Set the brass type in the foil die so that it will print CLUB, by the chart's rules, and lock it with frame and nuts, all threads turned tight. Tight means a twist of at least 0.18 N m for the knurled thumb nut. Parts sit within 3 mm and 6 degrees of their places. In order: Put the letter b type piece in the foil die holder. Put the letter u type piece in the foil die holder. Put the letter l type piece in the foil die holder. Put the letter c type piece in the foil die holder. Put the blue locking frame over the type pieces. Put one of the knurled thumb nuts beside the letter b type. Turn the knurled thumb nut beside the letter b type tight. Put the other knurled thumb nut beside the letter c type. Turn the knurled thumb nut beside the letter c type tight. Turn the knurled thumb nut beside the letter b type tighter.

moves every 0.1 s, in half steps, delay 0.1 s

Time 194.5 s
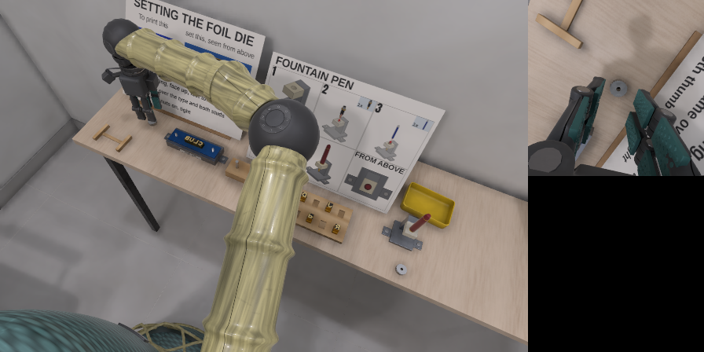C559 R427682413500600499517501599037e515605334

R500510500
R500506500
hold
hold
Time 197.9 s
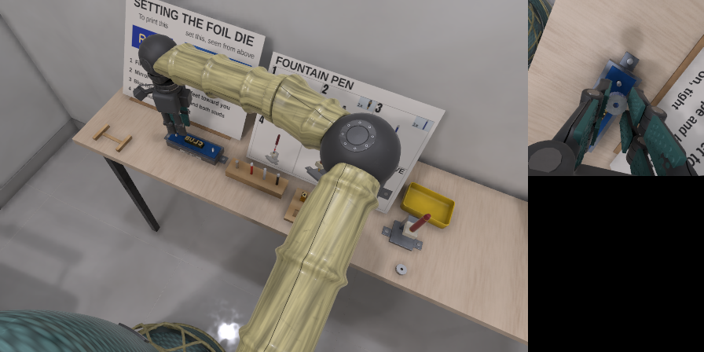C559 R452678397500600500516500599022e543598322

R500506500
R500502500
hold
hold
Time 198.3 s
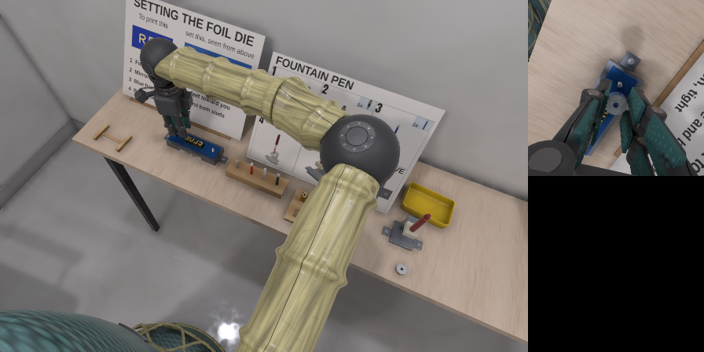C559 R452680396500600500517500599022e543599322

R488504502
R477510504
R477516504
R487516501
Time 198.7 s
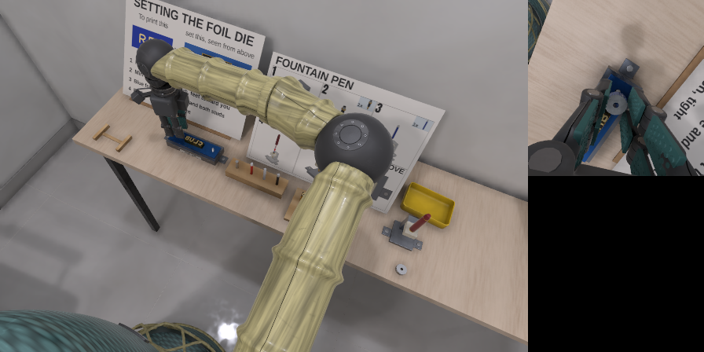C559 R449681397500600500516500599022e541600323

R496516500
R500512500
R498510499
R498506499500504500500
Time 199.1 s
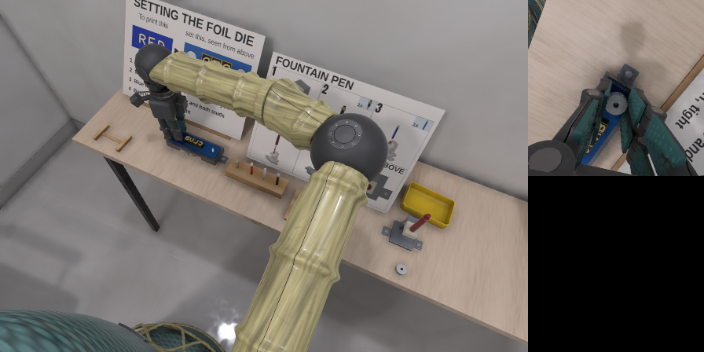C559 R448685397500600500517500599022e540601324

R498504499500520500500
R498504499500538500500
R498504499500546500500
R498504499500548500500
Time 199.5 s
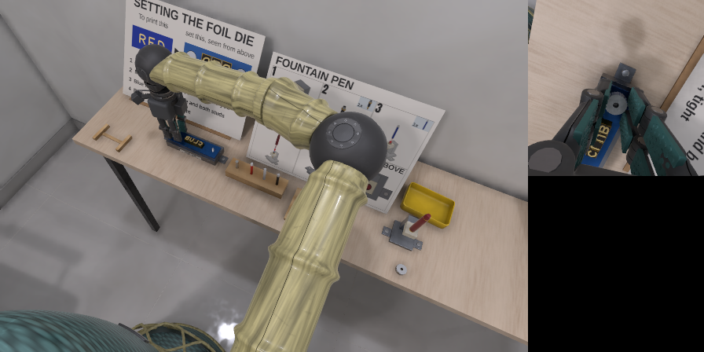C559 R448685397500600500539500592022e539600324

R498504499500548500500
R498504499500542500500
R498504499500524500500
hold
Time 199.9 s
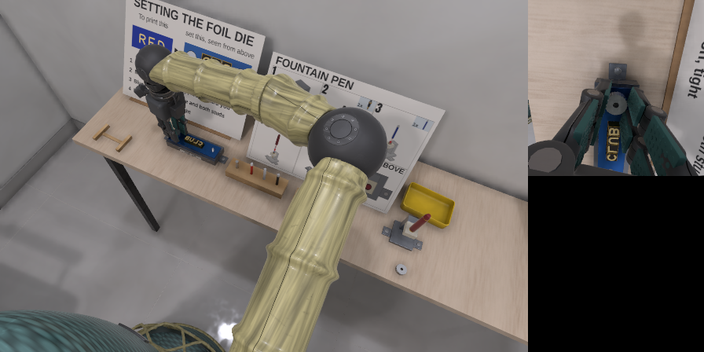C559 R448685397500600500562500578022e538597324

R498504499500502500500
hold
hold
R498504499500500500510
R498504499500500500506
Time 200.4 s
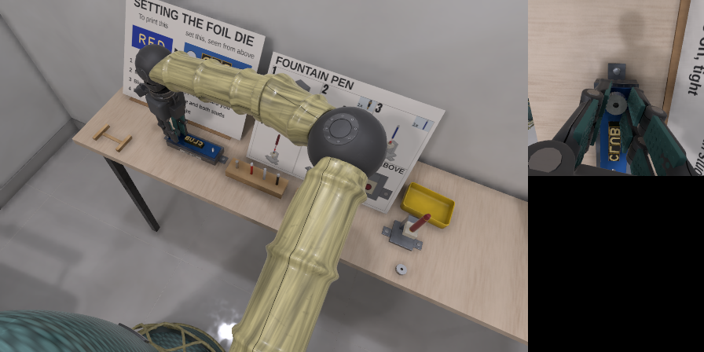C559 R448685397500600500563500577022e538597324

hold
hold
R500498500500498500500
R502496501500486500500
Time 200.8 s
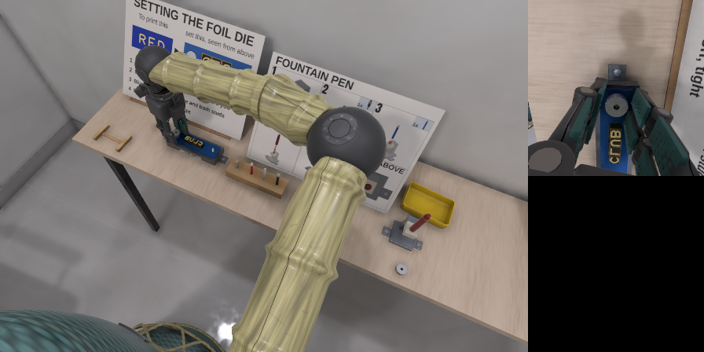C559 R448685397500600500563500578030e538597324

R503494497500472500500
R509494489500466500500
R516498483500468500500
R525500480500480500500
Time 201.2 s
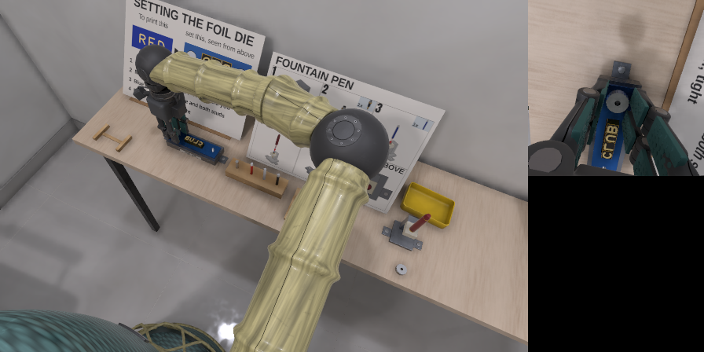C559 R449684396500600500547500589029e541598322

R531500482
R525500493
R510500508
R478502521
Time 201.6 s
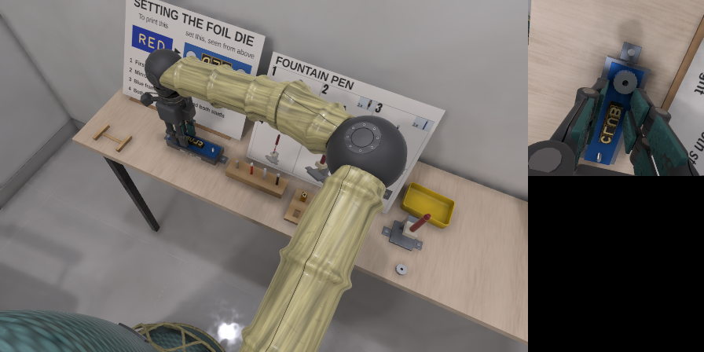C559 R454684394500600501541499591029e545598320

R450502527
R440502532
R441500528
R461500510
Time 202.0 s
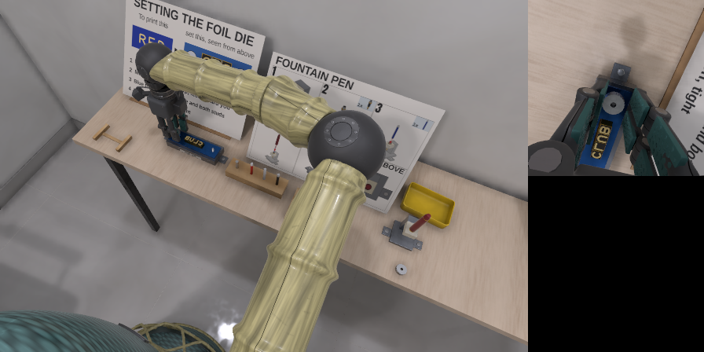C559 R445684399500600499541501591030e534600326

R484500491
R520500478
R548498472
R561498467
